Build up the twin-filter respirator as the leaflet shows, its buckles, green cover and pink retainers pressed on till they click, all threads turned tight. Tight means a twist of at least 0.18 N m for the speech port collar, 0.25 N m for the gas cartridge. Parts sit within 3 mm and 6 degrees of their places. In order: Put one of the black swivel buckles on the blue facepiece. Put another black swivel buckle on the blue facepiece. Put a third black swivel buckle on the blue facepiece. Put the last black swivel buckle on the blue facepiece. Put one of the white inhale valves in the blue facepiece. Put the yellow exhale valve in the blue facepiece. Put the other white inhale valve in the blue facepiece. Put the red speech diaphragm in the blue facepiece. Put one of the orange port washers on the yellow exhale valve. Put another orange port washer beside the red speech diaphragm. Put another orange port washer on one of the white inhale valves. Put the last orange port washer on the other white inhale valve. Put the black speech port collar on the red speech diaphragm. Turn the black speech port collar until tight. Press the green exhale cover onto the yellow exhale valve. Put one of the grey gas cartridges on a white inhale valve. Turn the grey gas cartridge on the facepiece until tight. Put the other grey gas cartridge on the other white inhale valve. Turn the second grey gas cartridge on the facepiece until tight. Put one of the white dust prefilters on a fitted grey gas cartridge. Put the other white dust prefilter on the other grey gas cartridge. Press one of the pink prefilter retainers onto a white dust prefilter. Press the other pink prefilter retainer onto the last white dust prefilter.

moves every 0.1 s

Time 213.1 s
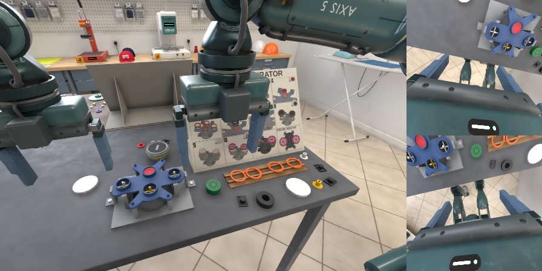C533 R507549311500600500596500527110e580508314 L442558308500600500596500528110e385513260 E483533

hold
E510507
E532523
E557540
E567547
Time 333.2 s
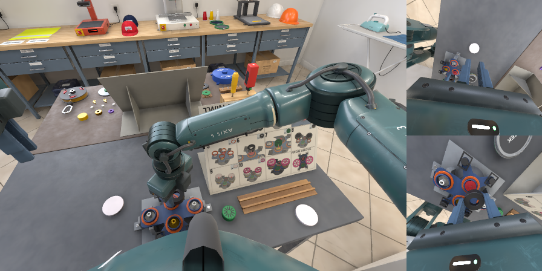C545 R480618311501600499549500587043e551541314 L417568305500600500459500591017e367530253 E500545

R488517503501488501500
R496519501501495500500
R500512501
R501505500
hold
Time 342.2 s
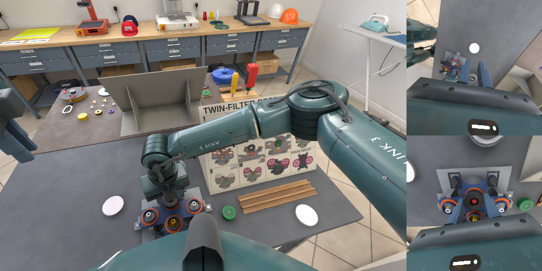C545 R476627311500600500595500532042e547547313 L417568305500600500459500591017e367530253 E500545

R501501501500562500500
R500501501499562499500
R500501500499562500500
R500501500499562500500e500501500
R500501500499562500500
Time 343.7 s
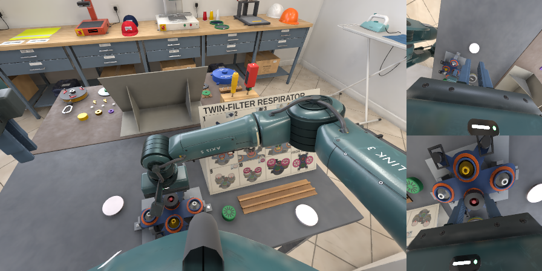C545 R477627312501600501401501489042e549553313 L417568305500600500459500591017e367530253 E500545

R500501500499562501500
R499501500499562501500e502506499
R499501500499561501500
R499501500499562501500
R499500500500558501500
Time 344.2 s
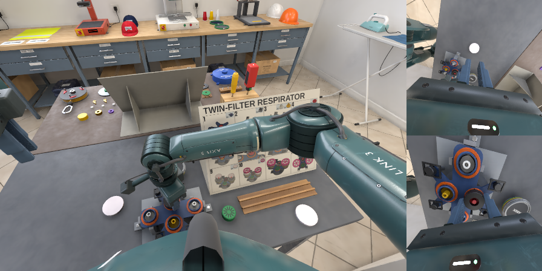C545 R477627312501600500447501585042e550557312 L417568305500600500459500591017e367530253 E500545

R500500500500537500500
R500500500500514500500
hold
hold
R500500500500500501510
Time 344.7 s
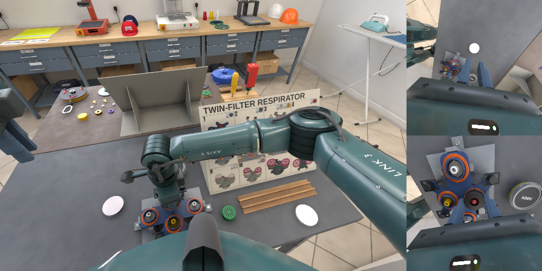C545 R477627311501600500467500594043e550559312 L417568305500600500459500591017e367530253 E500545

hold
hold
hold
R500500500500496500500
R500500500500475500500
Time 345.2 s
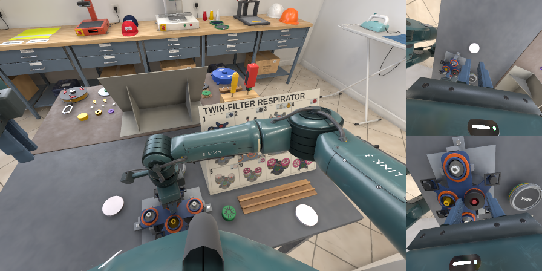C545 R477627311500600500461500592052e550559312 L417568305500600500459500591017e367530253 E500545

R500500501501453500500
R500500501501441500500
R500500499500439500500
R500500499500437500500
R499500500501439500500
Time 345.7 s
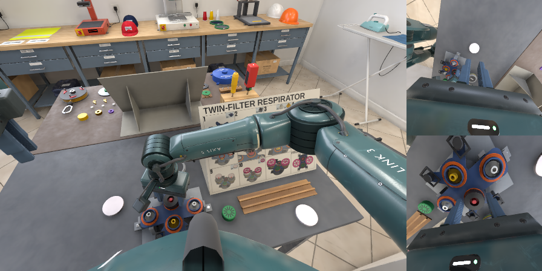C545 R477627312500600500401500510052e549555312 L417568305500600500459500591017e367530253 E500545

R500500500501439500500
R500500500500438501500
R500500500500439501500
R500501500500438500500
R500500500500438500500
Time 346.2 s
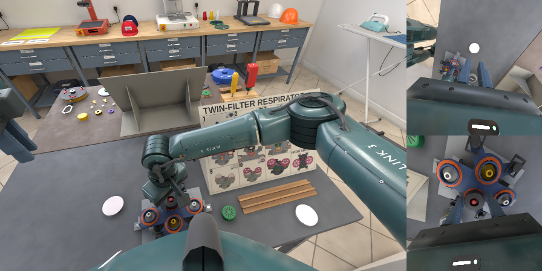C545 R477627311500600500447500415052e549552313 L417568305500600500459500591017e367530253 E500545

R500500500501438500500
R500500500501439501500
R500500500500442500487
R500500500500462500500
R500500500
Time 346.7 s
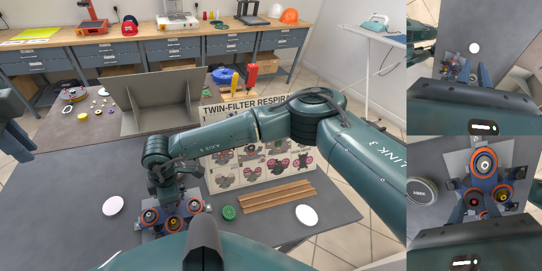C545 R477627311500600500532500405043e548550313 L417568305500600500459500591017e367530253 E500545

hold
R500500501500500500494
hold
R500500500
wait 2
R500500500500525500500
R500501500500550500500
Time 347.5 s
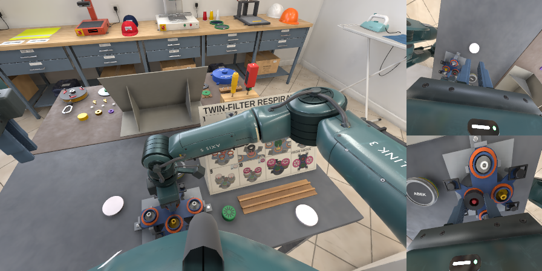C545 R477627312500600500520500402043e548550313 L417568305500600500459500591017e367530253 E500545

R500501500499560500500e500501500
R500501500499561500500
R500501500499562500500
R500501500499562500500
R500501500499562500500
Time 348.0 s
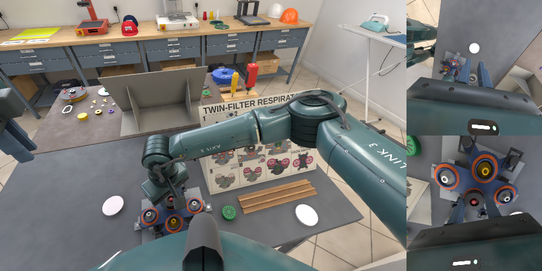C545 R477627312500600501421500438043e548551313 L417568305500600500459500591017e367530253 E500545

R500501500499562500500
R500500500500495500500
hold
hold
hold
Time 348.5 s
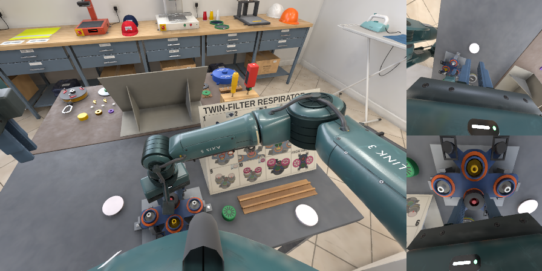C545 R477627312500600500412500453043e549552313 L417568305500600500459500591017e367530253 E500545

hold
R500500500500508500500
R500500500500514500500
R500500500500511500500
hold
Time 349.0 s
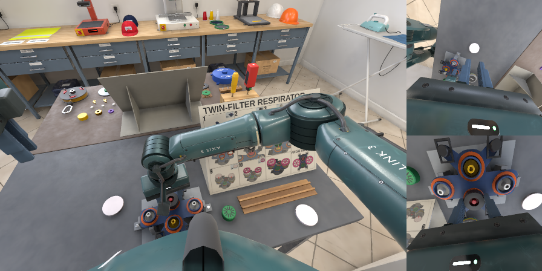C545 R477627312500600501407500465043e549553313 L417568305500600500459500591017e367530253 E500545

R500500500500501500500
hold
R500500500500501500500
R500500500500503500500
R500500500500506500500
hold
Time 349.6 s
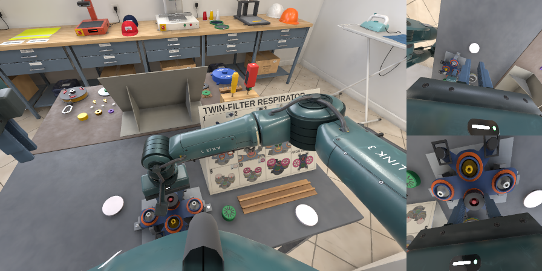C545 R477627312500600501405500469043e549553313 L417568305500600500459500591017e367530253 E500545

hold
hold
R500500500500503500500
R500500500500506500500
hold
hold
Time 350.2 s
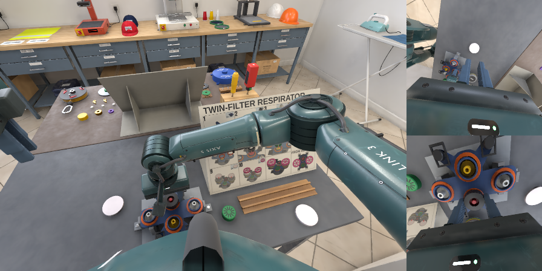C545 R477627312500600501404500474042e549553313 L417568305500600500459500591017e367530253 E500545

hold
R500500500500501500510
hold
hold
R500500500500501500500
hold
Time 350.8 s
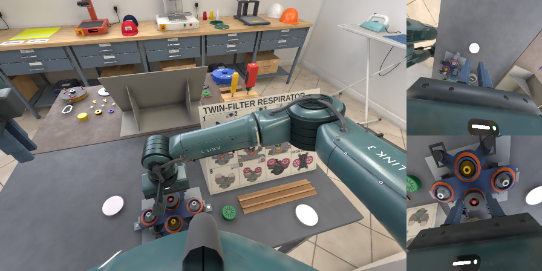C545 R477627312500600501403500475052e549553313 L417568305500600500459500591017e367530253 E500545

hold
R500491500
R503481500500501500500
R513477499500507500500
R526479498500513500505
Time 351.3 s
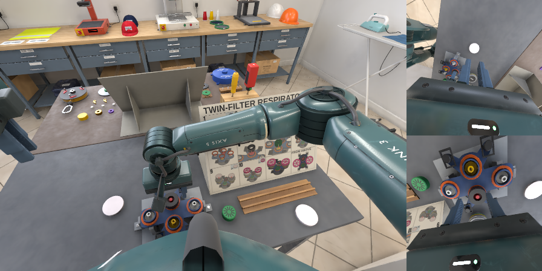C545 R480620311500600501402500482052e552550313 L417568305500600500459500591017e367530253 E500545

R541490497499518500500
R551502496499520500500
R556509496499521500500
R556511496500522500500
R552512496500521500500e548500486
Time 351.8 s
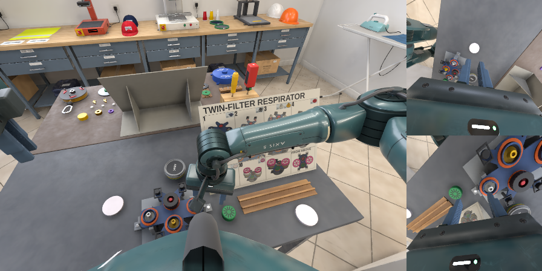C545 R507622309499600501402499519057e577549311 L417568305500600500459500591017e367530252 E500545

R548514496499519499500
R535517497499515499500
R521521498500510500500
R509518500500505500500
R503514500
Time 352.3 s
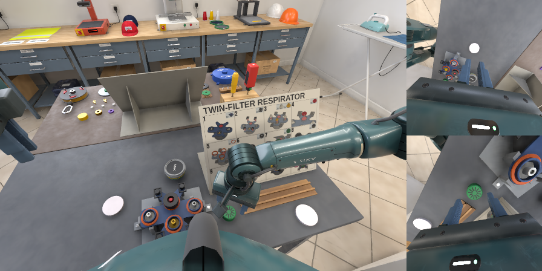C545 R521631308500600500408500538057e592552305 L417568305500600500459500591017e367530253 E500545

R499507500
hold
hold
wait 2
R500508500
R499515500
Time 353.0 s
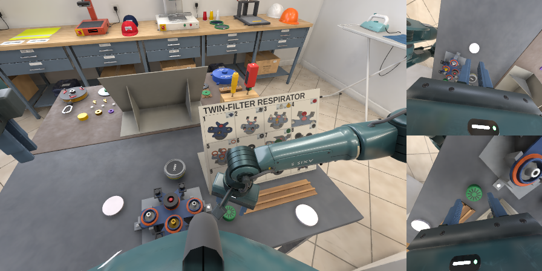C545 R520633308500600500408500538057e591554305 L417568305500600500459500591017e367530253 E500545

R499517500
R500515500
R500512500
R500509500
R500505500
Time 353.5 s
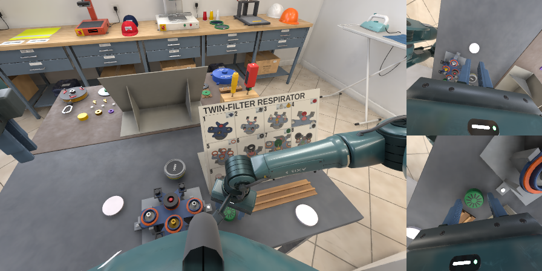C545 R520640308500600500408500538057e590558304 L417568305500600500459500591017e367530253 E500545

hold
hold
R500500500500500500476
hold
hold
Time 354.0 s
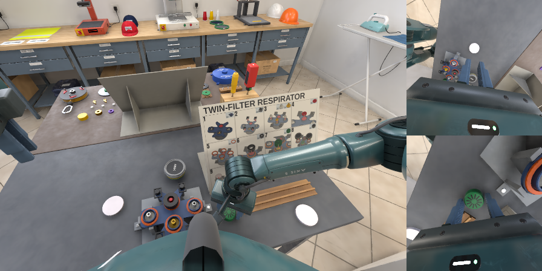C545 R520641308500600500408500538044e590558304 L417568305500600500459500591017e367530253 E500545

hold
hold
hold
R500491500
R499482499
R493470498e497483505
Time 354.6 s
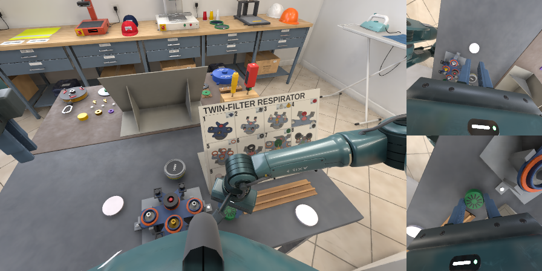C545 R520637308500600500408500538041e590557304 L417568305500600500459500591017e367530252 E500545

R484463496e489480509
R468462491
R455466486
R447470484
R446475485
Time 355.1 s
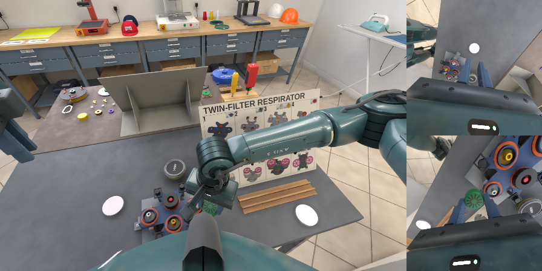C545 R502619303500600500408500538041e575550311 L417568305500600500459500591017e367530253 E500545

R446481484
R450489485
R465505490
R483520495e479510498
R495524498e492510498
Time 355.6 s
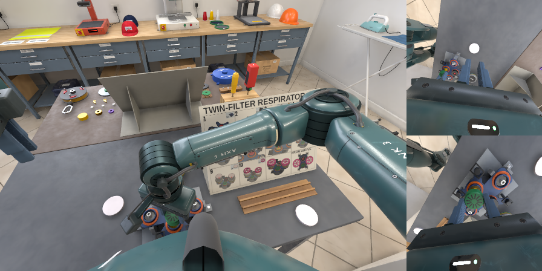C545 R481618297500600500408500538041e553551313 L417568305500600500459500591017e367530253 E500545

R499519500
R500510500
hold
hold
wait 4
R499501500
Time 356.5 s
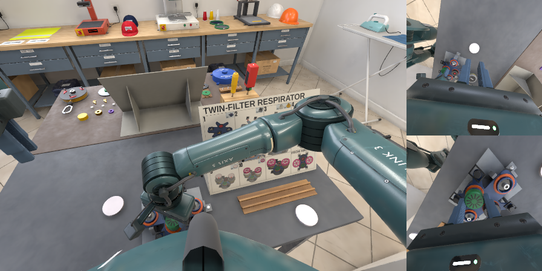C545 R481623297500600500408500538041e552554313 L417568305500600500459500591017e367530253 E500545

R499503501
R499505500
R500505500
R500505500
R500505500
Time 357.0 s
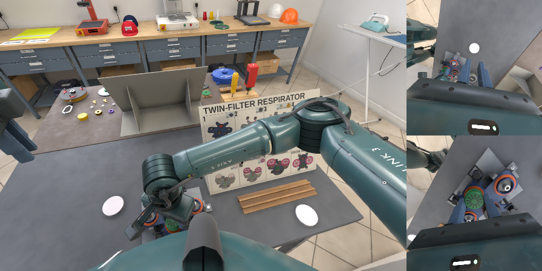C545 R480625297500600500408500538041e552555313 L417568305500600500459500591017e367530253 E500545

R500507500
R500509500
R500513500
R500516500
R500516500
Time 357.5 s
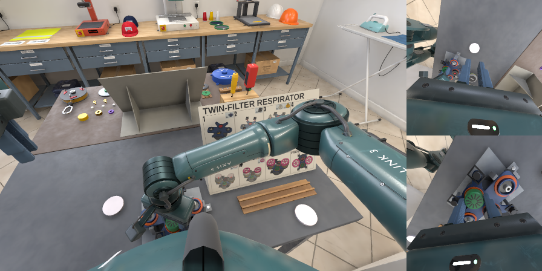C545 R480627297500600500407499538042e551556313 L417568306500600500459500591017e366530253 E500545

hold
hold
hold
R500507500
R500502500500501500510
R500501500500501500508
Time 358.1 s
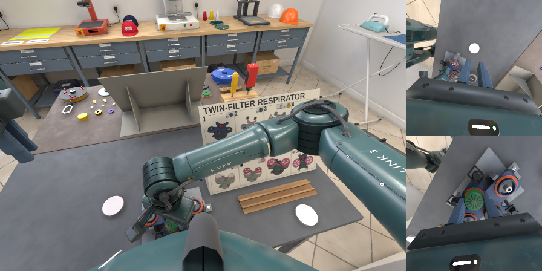C545 R480627297500600500408500538046e552556312 L417568305500600500459500591017e367530252 E500545

R500501500500500500500
hold
hold
hold
R500489500
R500477502500498500540
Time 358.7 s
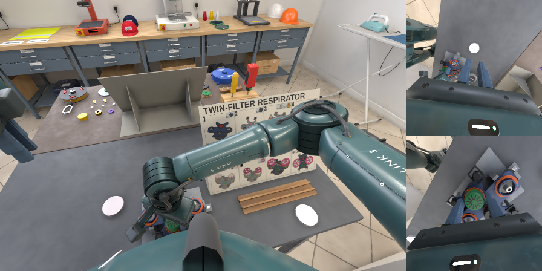C545 R480625296500600500408500538049e552555313 L417568305500600500459500591017e367530252 E500545

R499474513500486500540
R498477525500473500540
R496487538500464500500
R495496546500460500500
R495501548500459500500
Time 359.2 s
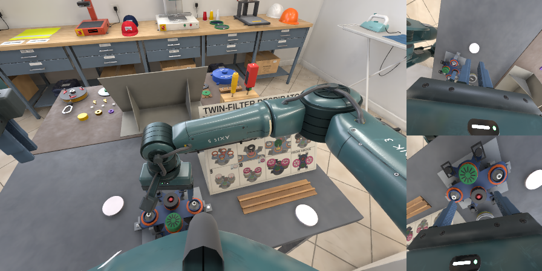C545 R479616311500600500400500491091e552548314 L417568305500600500459500591017e367530253 E500545

R494502548501459501500
R494502548501458501500
R495503548501458500500
R495506546501460500500
R495509542501463501500
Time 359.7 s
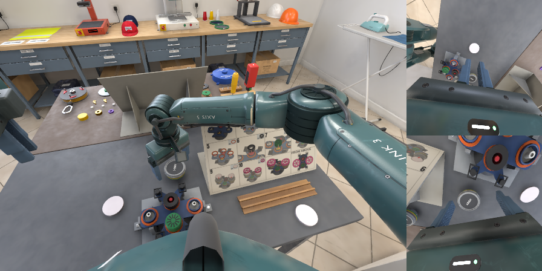C545 R476618336500600499432500426095e546549313 L417568305500600500459500591017e367530253 E500545

R496513531501469501500
R498517519501477500500
R499518508501487500500
R500513502
R500508500
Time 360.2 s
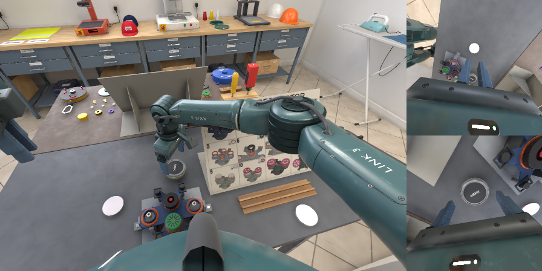C545 R475625346500600500462500408095e540553311 L417568305500600500459500591017e367530253 E500545

hold
hold
hold
hold
R499509500
R499518499
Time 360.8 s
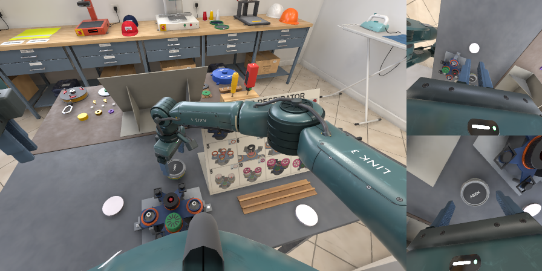C545 R475627346500600500461500408095e539555311 L417568305500600500459500591017e367530253 E500545

R499522499
R500520500
R499515500
R500511499
R500505500
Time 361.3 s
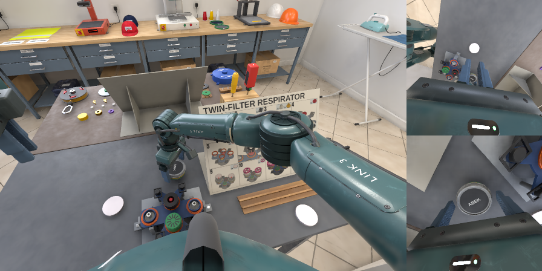C545 R475636345500600500462500408095e537560309 L417568305500600500459500591017e367530252 E500545

R500502500
hold
R500500500500500500479
hold
hold
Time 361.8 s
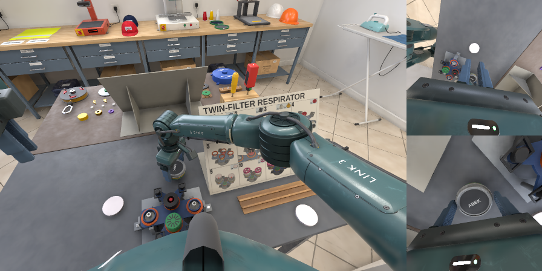C545 R475637346500600500462500408080e537560309 L417568305500600500459500591017e367530253 E500545

hold
hold
R500500500500500500494
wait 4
R500492500500499500500
R500482499500498500500
R499470498500492500500
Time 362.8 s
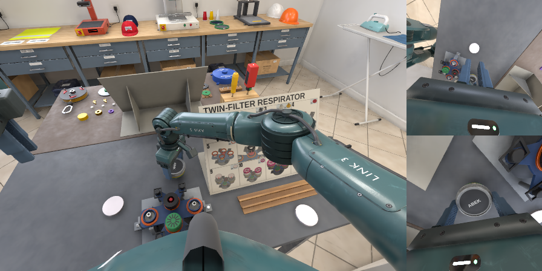C545 R475633345500600500463500407077e538558310 L417568305500600500459500591017e367530252 E500545

R499461494500484500500
R497460487500474500500
R495466480500466500500
R494477476500462499500
R493486474500462499500
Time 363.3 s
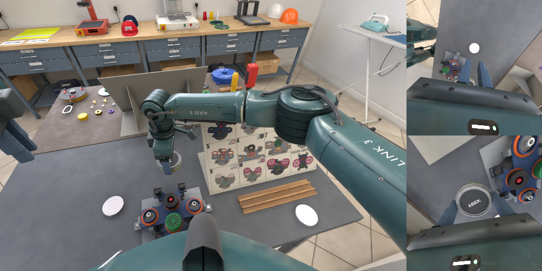C545 R473616338500600500511500401077e542548313 L417568305500600500459500591017e367530253 E500545

R493493473500462500500
R493495473499462500500
R494496475499462500500
R493496475500463500500
R493496475500462500500
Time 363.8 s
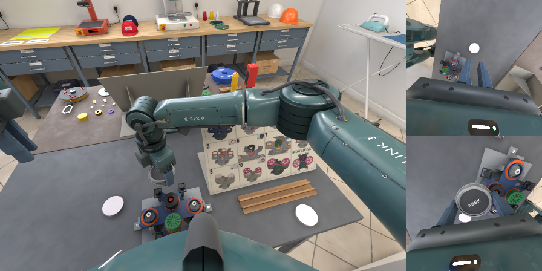C545 R469613324500600500572500431077e542546313 L417568305500600500459500591017e367530252 E500545

R494496475500462500500
R494496475500462500500
R493496474500463500500
R493496474500463500500
R493498474500463500500
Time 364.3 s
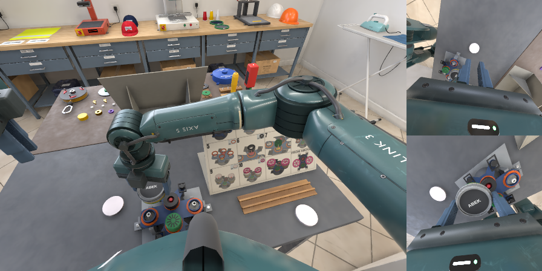C545 R466611311500600500600500493077e539544312 L417568305500600500459500591017e367530253 E500545

R494501476500464500500
R495505479499465500500
R496509485499471500500
R498512492500479500500
R499514497500489501500
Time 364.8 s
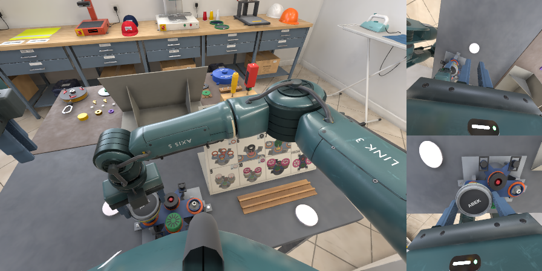C545 R463614301501600500588499547077e536546311 L417568305500600500459500591017e367530253 E500545

R500514499
R500509500500500500500
hold
hold
hold
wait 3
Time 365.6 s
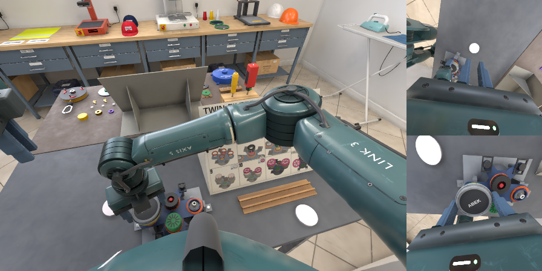C545 R463618301500600500587500550077e535548311 L417568305500600500459500591017e367530252 E500545

R500502500
R499505500
R499506500
R499504500
hold
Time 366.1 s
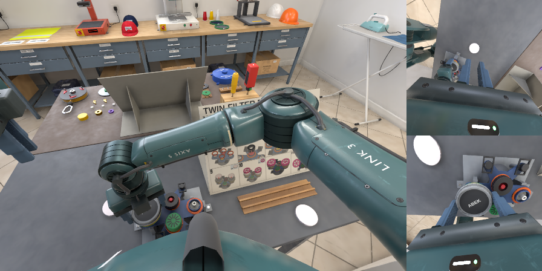C545 R463620301501600500587499550077e535549311 L417568305500600500459500591017e367530253 E500545

hold
hold
R500501500500524501500
R500501500500548501500
R500501500499559501500
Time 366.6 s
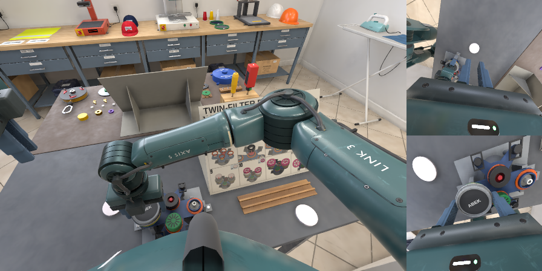C545 R463620301501600500600499508077e535549310 L417568305500600500459500591017e367530253 E500545

R500501500499560500500
R500501500500559500500
R500501500500560500500
R500501500500561500500
R500501500500560500500
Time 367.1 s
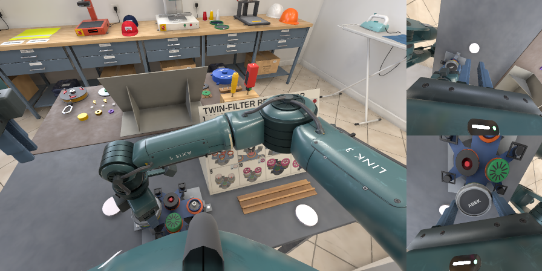C545 R463621301500600500553500415077e535551310 L417568305500600500459500591017e367530253 E500545

R500501500499560500500
R500501501499559500500
R500501501499560500500
R500501501499561500500
R500501501499561500500
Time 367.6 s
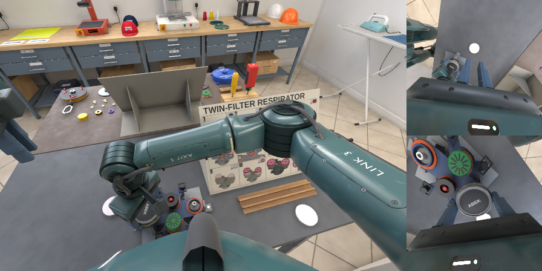C545 R463621301500600501449500414077e536554310 L417568305500600500459500591017e367530253 E500545

R500501501499560500500
R500501501499560500500
R500501501499560500500
R500501501499561501500
R500501501499561501500
